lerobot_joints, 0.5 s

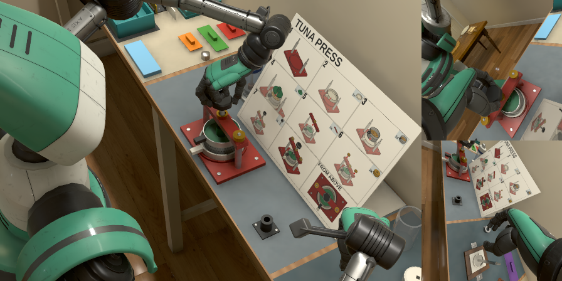R joints 52 78 -27 110 101 -76 -22, 465 -302 170, -1 -1 -100, 64 76 -1, 34, tips 15 22 124, 23 71 126, 6 71 125, -10 40 66, -21 39 60. L joints 122 23 -115 78 128 -115 -158, 464 150 158, 0 0 -100, 89 -46 0, 38, tips 15 -20 124, 24 -73 125, 6 -74 125, -10 -43 56, -22 -42 51. Torso joints 233. Base. Camera 19 -672 1041, 30 60 -74, 89 -46 -1
{"right_j1.pos": 52.1, "right_j2.pos": 77.8, "right_j3.pos": -26.9, "right_j4.pos": 110.1, "right_j5.pos": 101.5, "right_j6.pos": -75.9, "right_j7.pos": -22.3, "right_grip.pos": 35, "right_thumb_x.pos": 15.1, "right_thumb_y.pos": 22.2, "right_thumb_z.pos": 124.2, "right_index_x.pos": 23.3, "right_index_y.pos": 70.9, "right_index_z.pos": 125.7, "right_middle_x.pos": 6.0, "right_middle_y.pos": 71.2, "right_middle_z.pos": 125.3, "right_ring_x.pos": -9.7, "right_ring_y.pos": 40.0, "right_ring_z.pos": 65.8, "right_little_x.pos": -21.5, "right_little_y.pos": 39.0, "right_little_z.pos": 59.7, "left_j1.pos": 122.0, "left_j2.pos": 23.0, "left_j3.pos": -115.3, "left_j4.pos": 77.6, "left_j5.pos": 128.4, "left_j6.pos": -115.3, "left_j7.pos": -157.8, "left_grip.pos": 40, "left_thumb_x.pos": 14.9, "left_thumb_y.pos": -20.2, "left_thumb_z.pos": 124.2, "left_index_x.pos": 24.0, "left_index_y.pos": -73.1, "left_index_z.pos": 125.2, "left_middle_x.pos": 6.4, "left_middle_y.pos": -73.9, "left_middle_z.pos": 124.9, "left_ring_x.pos": -10.0, "left_ring_y.pos": -43.2, "left_ring_z.pos": 55.9, "left_little_x.pos": -22.0, "left_little_y.pos": -41.9, "left_little_z.pos": 51.0, "t1.pos": 233.4, "forward.pos": 0.0, "left.pos": 0.0, "turn_left.pos": 0.0}

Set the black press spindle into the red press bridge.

{"right_j1.pos": 52.1, "right_j2.pos": 77.7, "right_j3.pos": -26.9, "right_j4.pos": 110.1, "right_j5.pos": 101.4, "right_j6.pos": -76.0, "right_j7.pos": -22.2, "right_grip.pos": 35, "right_thumb_x.pos": 15.2, "right_thumb_y.pos": 21.6, "right_thumb_z.pos": 123.7, "right_index_x.pos": 23.3, "right_index_y.pos": 70.9, "right_index_z.pos": 125.7, "right_middle_x.pos": 6.0, "right_middle_y.pos": 71.3, "right_middle_z.pos": 124.7, "right_ring_x.pos": -9.8, "right_ring_y.pos": 40.8, "right_ring_z.pos": 65.1, "right_little_x.pos": -20.7, "right_little_y.pos": 39.2, "right_little_z.pos": 59.2, "left_j1.pos": 121.8, "left_j2.pos": 24.8, "left_j3.pos": -116.3, "left_j4.pos": 75.5, "left_j5.pos": 134.7, "left_j6.pos": -112.2, "left_j7.pos": -146.3, "left_grip.pos": 44, "left_thumb_x.pos": 14.8, "left_thumb_y.pos": -18.7, "left_thumb_z.pos": 124.3, "left_index_x.pos": 24.1, "left_index_y.pos": -75.9, "left_index_z.pos": 125.3, "left_middle_x.pos": 6.0, "left_middle_y.pos": -75.2, "left_middle_z.pos": 125.1, "left_ring_x.pos": -9.9, "left_ring_y.pos": -42.8, "left_ring_z.pos": 55.8, "left_little_x.pos": -21.5, "left_little_y.pos": -41.7, "left_little_z.pos": 50.9, "t1.pos": 233.8, "forward.pos": -0.1, "left.pos": 0.0, "turn_left.pos": 0.0}
